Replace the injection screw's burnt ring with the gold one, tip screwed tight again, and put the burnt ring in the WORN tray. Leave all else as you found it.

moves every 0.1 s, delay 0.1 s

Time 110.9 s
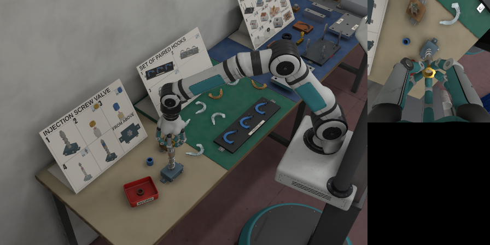C546 R485830538500600501547500412025t500480646i520493646m512517646r487516646l480494646e578724535

Rt500506497
R501499500
hold
hold
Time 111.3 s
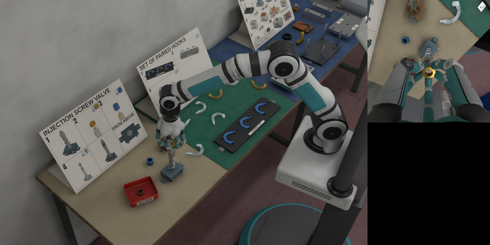C546 R485831538501600500548500412025t500480646i520493646m512517646r487516646l480494646e577725535

R501499501
hold
hold
R502498501
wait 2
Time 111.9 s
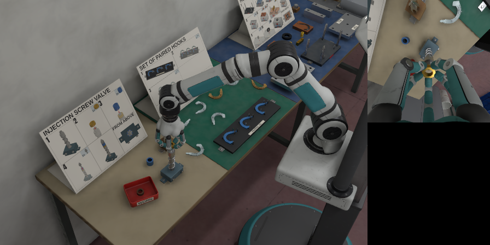C546 R485831538500600500548500412025t500480646i520493646m512517646r487516646l480494646e577725535

R501503501
R501507501
R502510501
R502510501
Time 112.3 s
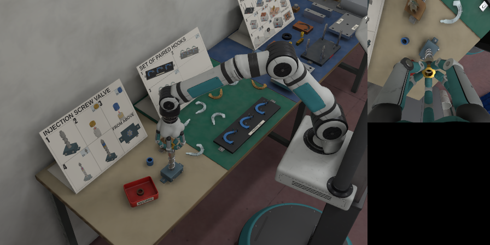C546 R485833538501600500548500412025t500480646i520493646m512517646r487516646l480494646e577725535

R502509501
R501507500
R501504500
hold
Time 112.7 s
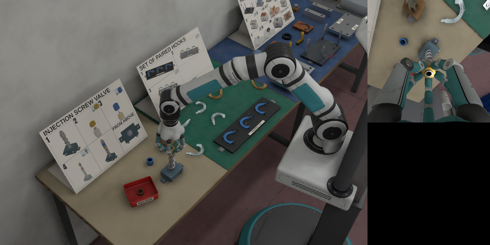C546 R485837538501600500548500412025t500480646i520494646m512517646r487516646l480494646e575726535

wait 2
Rt500503498i496501498m498497498r503496498l502501499
Rt500501500i499500500m500499500r500499500l501500500
Rt500499500i501500500m500501500r500501500l499500500
Ri501500500m501501500r499501500l499500500
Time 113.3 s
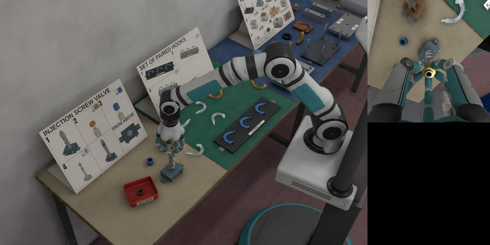C546 R485838538500600500548500412026t500479646i520493646m512517646r487517646l480493646e575726535

Rt500499500l499500500
Rt500499500i501500500m501501500r499501500l499500500
Rt500495500i505499500m503503500r497504500l495499500
Rt500495500m503504500l495498500
Ri504499500
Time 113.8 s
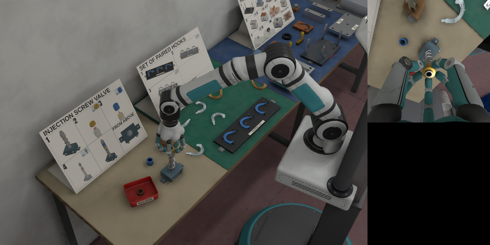C546 R485838538500600500548500412033t500475646i523493647m514520646r485520647l476493646e575726535

Rt500498500i502499500r499502500
R502495501
R502487501t500499500
R501480505500500503500
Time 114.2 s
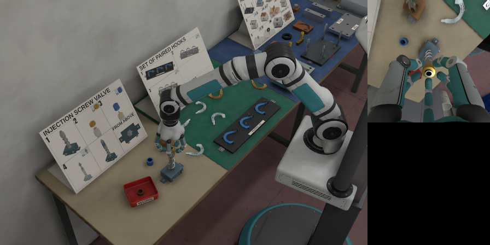C546 R485835538500600500548500412039t500472646i526492647m516522646r483522647l474491646e576726535

R500477513500500506500
R498481521501499510500
R493490527502499515500
R488502527503498517500
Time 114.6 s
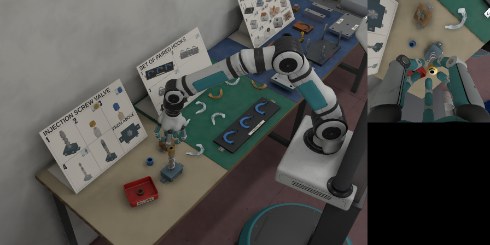C546 R484829545489599501548506413040t500472646i526492647m516522646r483522647l473491646e581722537

R483510523503496517500
R478518517504493514500
R474527510505491510500
R474531504504490503500
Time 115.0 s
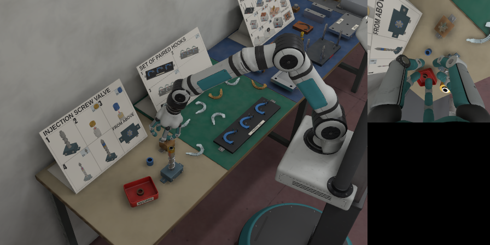C546 R475834554467594504552521417040t500472646i526492647m516522646r484522647l473491646e583721540

R477530500503489494500
R482528498501490488500
R486527496500491485500
R489527496500492485500
